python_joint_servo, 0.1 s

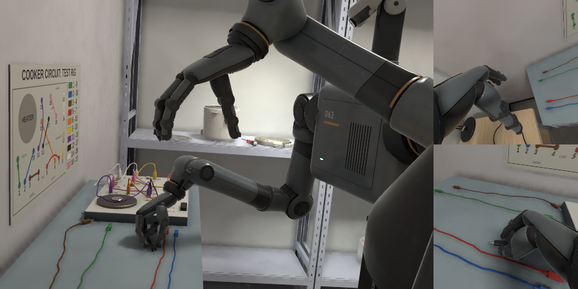R joints -8 14 -3 122 23 -74 40, 504 -234 14, 4 51 -86, 94 -32 -14, 6, tips 17 31 124, 25 62 125, 6 44 75, -13 40 66. L joints 63 71 -31 124 71 -97 60, 547 184 372, 0 0 -100, -100 0 0, 96, tips 17 13 122, 29 -106 123, 6 -107 125, -18 -107 121. Torso joints 689. Base. Camera 769 811 468, -37 -91 -17, -93 36 8
right.servo_j([-0.138, 0.247, -0.049, 2.126, 0.394, -1.288, 0.698])
right.gripper.move(0.006)
right.move_thumb(0.017, 0.031, 0.124)
right.move_index(0.025, 0.062, 0.125)
right.move_middle(0.006, 0.044, 0.075)
right.move_ring(-0.013, 0.040, 0.066)
left.servo_j([1.108, 1.232, -0.540, 2.170, 1.242, -1.694, 1.051])
left.gripper.move(0.096)
left.move_thumb(0.017, 0.013, 0.122)
left.move_index(0.029, -0.106, 0.123)
left.move_middle(0.006, -0.107, 0.125)
left.move_ring(-0.018, -0.107, 0.121)
torso.move(0.689)
base.move(0.000, 0.000, 0.000)

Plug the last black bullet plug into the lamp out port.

right.servo_j([-0.136, 0.247, -0.050, 2.119, 0.394, -1.290, 0.698])
right.gripper.move(0.000)
right.move_thumb(0.017, 0.036, 0.124)
right.move_index(0.025, 0.058, 0.125)
right.move_ring(-0.013, 0.041, 0.066)
left.servo_j([1.110, 1.231, -0.541, 2.168, 1.241, -1.694, 1.050])
